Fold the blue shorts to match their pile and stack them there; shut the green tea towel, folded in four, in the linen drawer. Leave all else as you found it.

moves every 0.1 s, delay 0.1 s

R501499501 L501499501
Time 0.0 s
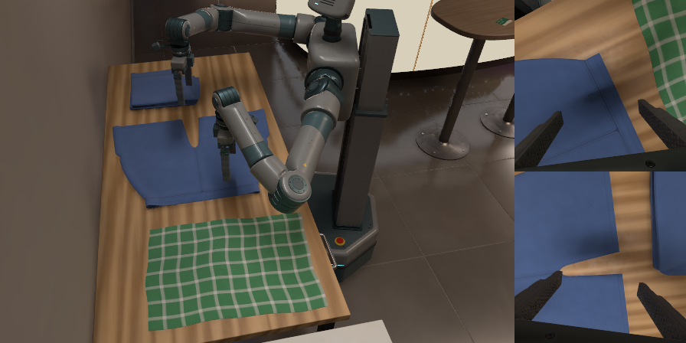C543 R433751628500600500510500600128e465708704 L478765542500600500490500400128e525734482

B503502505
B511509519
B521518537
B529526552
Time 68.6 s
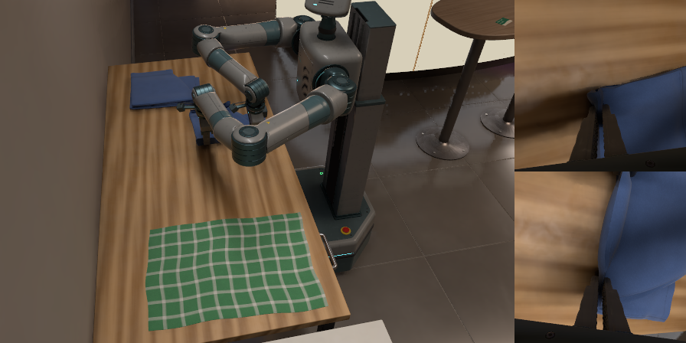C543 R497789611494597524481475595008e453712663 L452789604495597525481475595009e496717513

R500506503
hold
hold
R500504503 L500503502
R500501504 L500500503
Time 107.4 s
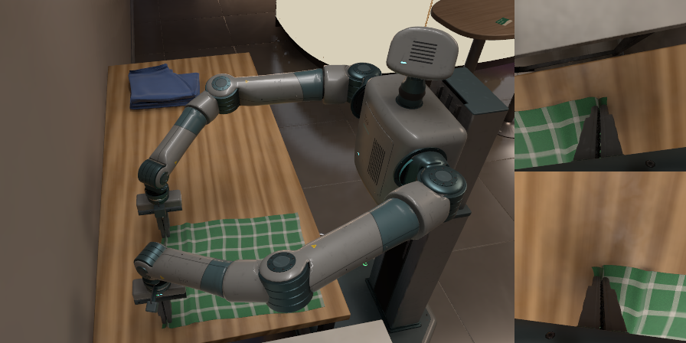C543 R428792489500600500599500517003e476701556 L440792415499600500401499484003e517699385

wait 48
R503500501 L504500501
R504495502 L505495501
R506488502500500500500 L507488501500500500500
R507479502500500501500 L507479501
R509471502 L510471501500500501500
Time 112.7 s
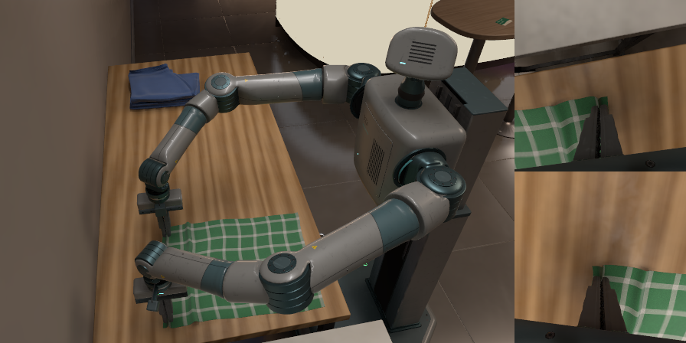C543 R430789489500600500599500517003e476699558 L441789415499600500401499484003e518697383

R511467502500500501500e499479508 L511467501
R512466502500500501500e500478507 L512466502500500501500
R512467503500500501500e500479507 L511467502500500501500
R512469502500500501500e501480507 L512469502500500502500
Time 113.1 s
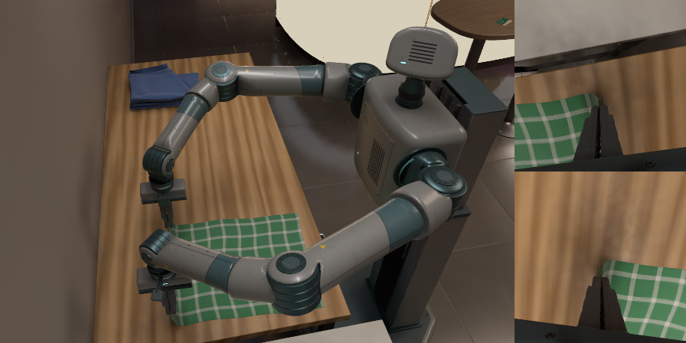C543 R433779490498600500599502517003e476693561 L444779415498600500401498484003e520692380

R513472502499500502500 L513472502
R514475502 L515475502499500502500
R516478503499500502500 L516477503499500502500e509485491
R519480503500500502500 L518479503499500502500e510486490
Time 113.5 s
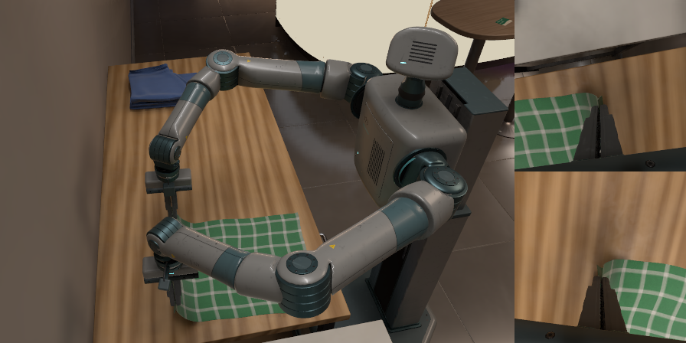C543 R437770490496600499599504517003e477686566 L448770416495600499401495484003e524686375

R521480504500500503500 L520480503500500503500e512486488
R523479504499500504500 L523480503500500503500
R525480504499500504500 L525480504499500504500
R525480504499500504500 L526481504499500504500
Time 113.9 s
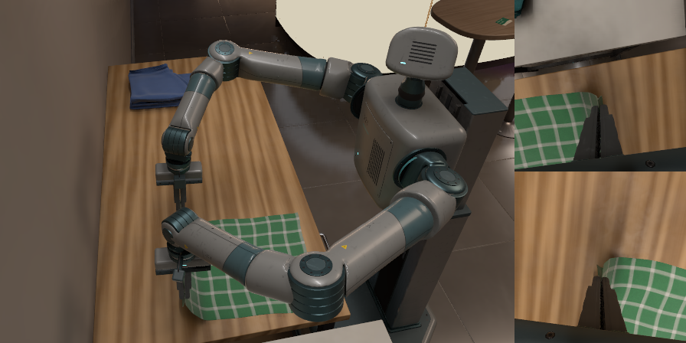C543 R444763491491600498598509517003e478680571 L455763416492600499402492484003e529680370

R526482504499500504500 L526481504499500504500
R524484504499500504500 L525483503499500504500
R523486503499500503500 L523484503499500503500
R520487503500500503500 L521487503499500503500
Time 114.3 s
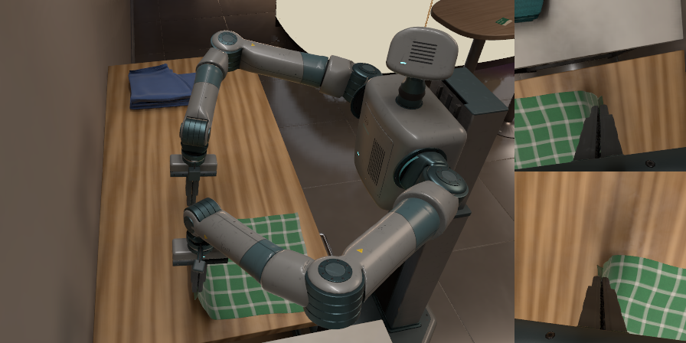C543 R453756492486599497598515516003e479674577 L465756418486599497402485484003e537675363

R518489503500500502500 L517489503
R513492503500500502500 L513492502500500502500e507493496
R509494502 L510495502e504495498
R505496501
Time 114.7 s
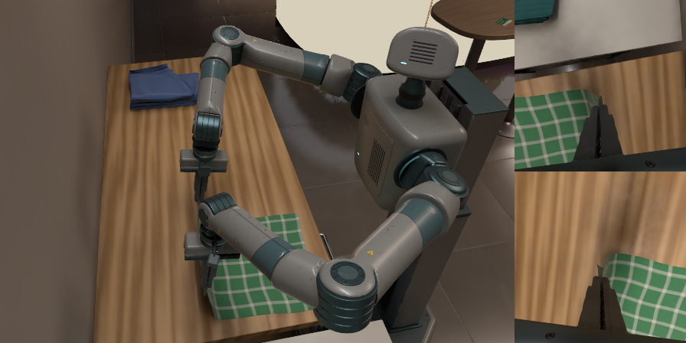C543 R458754493483599497597517516003e480672578 L469754418483599497403483484003e540674361

R503498501 L503498501
R502499501
hold
hold
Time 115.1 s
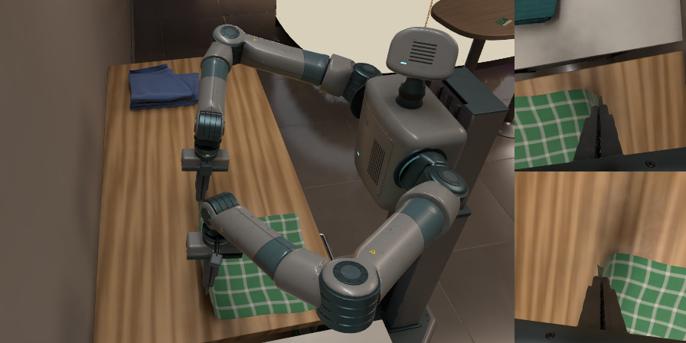C543 R458753493483599497597517516003e480671578 L470753418483599497403483484003e541673361

B499500500
B490500500
B476501500
B461502500
B450502500
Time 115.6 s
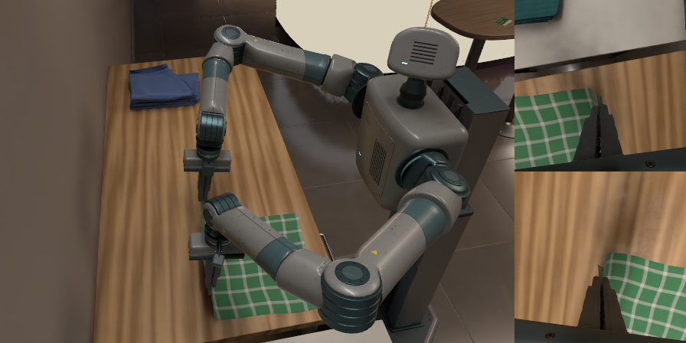C543 R462754493484599497597516516003e485671579 L473754419484599497403484484003e545672361

L505496501 B443502500
B443502500
B449502500
B459502500
